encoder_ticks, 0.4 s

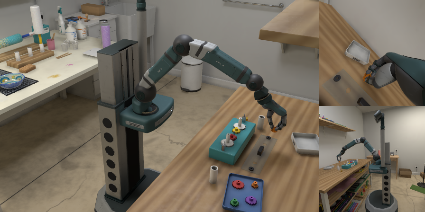R joints -4 30 86 26 0, 709 62 117, 2 0 -100, 100 7 2, 5, tips 16 37 124, 24 57 125, 6 56 125. Torso joints 486. Base. Camera 862 -1313 925, -42 77 -48, 88 48 0
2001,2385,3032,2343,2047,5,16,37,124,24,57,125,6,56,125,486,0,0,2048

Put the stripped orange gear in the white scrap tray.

1970,2621,2655,2466,2046,0,15,47,120,23,51,124,6,50,122,486,0,0,2048
